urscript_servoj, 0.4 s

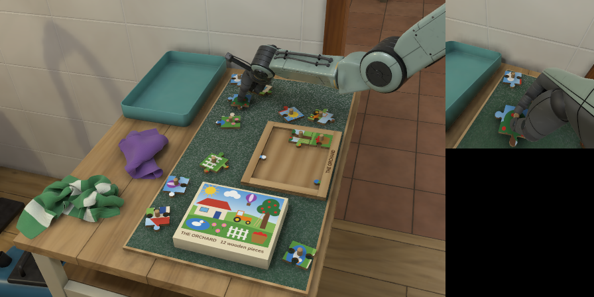R joints -12 34 47 -36 -50 95, 819 77 866, 37 23 -90, 52 -85 0, 0, tips 19 41 148, 22 67 149, 8 52 85, -13 48 76. Torso joints 760. Camera -191 860 1674, 64 -44 -62, -60 -80 -6
servoj([-0.2046, 0.5875, 0.8172, -0.6207, -0.8713, 1.6561])
rq_move(255)
set_thumb([0.019, 0.041, 0.148])
set_index([0.022, 0.067, 0.149])
set_middle([0.008, 0.052, 0.085])
set_ring([-0.013, 0.048, 0.076])
set_torso([0.760])

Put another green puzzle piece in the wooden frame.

servoj([-0.1591, 0.4514, 1.1612, -0.3835, -0.9343, 1.2491])
set_thumb([0.020, 0.050, 0.145])
set_index([0.023, 0.059, 0.146])
set_middle([0.008, 0.052, 0.079])
set_ring([-0.013, 0.049, 0.071])
